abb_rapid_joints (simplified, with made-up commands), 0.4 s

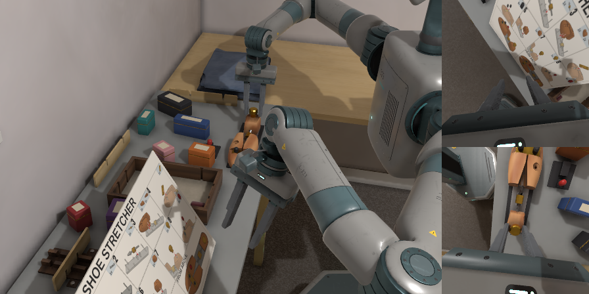R joints 95 78 -103 133 -94 84 -21, 411 -397 75, 0 0 -100, 97 -24 0, 37. L joints 86 62 -71 135 82 -99 121, 503 312 192, 30 5 -95, 75 -63 20, 60. Torso joints 673. Base. Camera 582 1069 905, -4 -83 -55, -100 3 2
T_ROB_R: MoveAbsJ [95.5,78.1,-102.6,133.3,-94.4,83.9,-20.7], v10, fine, tool0;
T_ROB_R: g_MoveTo 36.7;
T_ROB_L: MoveAbsJ [85.8,62.2,-70.9,134.7,81.9,-99.5,121.0], v10, fine, tool0;
T_ROB_L: g_MoveTo 60.1;
Set_torso [673.4];
Set_base [0.0,0.0,0.0];

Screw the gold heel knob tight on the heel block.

T_ROB_R: MoveAbsJ [97.2,78.0,-104.5,133.0,-94.1,83.4,-77.4], v20, fine, tool0;
T_ROB_L: MoveAbsJ [85.3,62.1,-70.1,134.7,81.9,-99.9,121.0], v10, fine, tool0;
